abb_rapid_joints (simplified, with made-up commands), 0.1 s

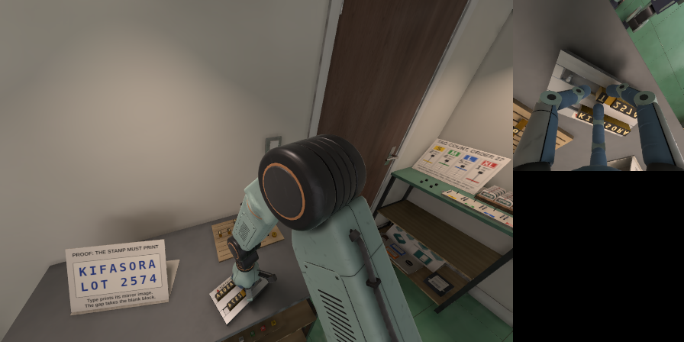R joints -15 25 128 -5 22 -91, 353 98 44, -1 -1 -100, -35 94 0, 28, tips 0 -22 147, 19 11 146, -19 11 146. Torso joints 301. Base. Camera 55 178 726, 80 -31 -52, -36 -93 0
MoveAbsJ [-15.1,24.6,127.9,-4.9,22.4,-90.8], v10, fine, tool0;
g_MoveTo 28.2;
Set_thumb [0.0,-22.2,146.8];
Set_index [19.3,10.7,146.3];
Set_middle [-19.1,10.9,146.4];
Set_torso [301.0];
Set_base [0.0,0.0,0.0];

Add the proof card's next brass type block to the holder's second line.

MoveAbsJ [-14.4,23.4,125.6,-4.6,26.1,-90.6], v100, fine, tool0;
g_MoveTo 28.1;
Set_index [19.2,10.8,146.3];
Set_middle [-18.9,11.0,146.5];
Set_base [-0.1,0.0,0.0];
